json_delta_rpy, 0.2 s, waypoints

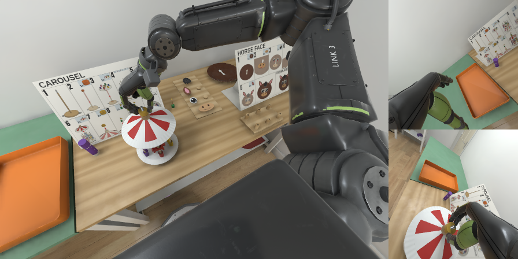R 437 -40 254, 0 -2 -100, 46 89 -2, 23, tips 15 28 124, 23 67 125, 7 66 124, -10 42 56, -22 42 51. L 330 483 397, -1 0 -100, -100 0 1, 96, tips 15 12 123, 21 -106 124, 4 -106 125, -13 -107 122, -28 -104 102. Base. Head -29 54. Camera 85 -34 581, 51 -28 -81, -48 -88 0

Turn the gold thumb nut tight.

{"right": {"position": {"x": 0.3, "y": 0.9, "z": 0.4}, "rotation": {"roll": 0.1, "pitch": -0.3, "yaw": -18.8}, "grip": 0.10, "thumb": {"thumb_x": 2.1, "thumb_y": 10.5, "thumb_z": -2.4}, "index": {"index_x": -0.4, "index_y": -3.1, "index_z": -0.7}, "middle": {"middle_x": -0.1, "middle_y": -3.7, "middle_z": -1.1}, "ring": {"ring_x": 0.0, "ring_y": 0.0, "ring_z": -0.1}, "little": {"little_x": 0.7, "little_y": -0.9, "little_z": 0.7}}, "left": {"position": {"x": 0.1, "y": -0.1, "z": -0.2}, "rotation": {"roll": 0.0, "pitch": -0.4, "yaw": -0.1}}, "base": {"forward": -0.1, "left": 0.0, "turn_left": 0.0}, "head": {"pan": 0.1, "tilt": 0.0}}
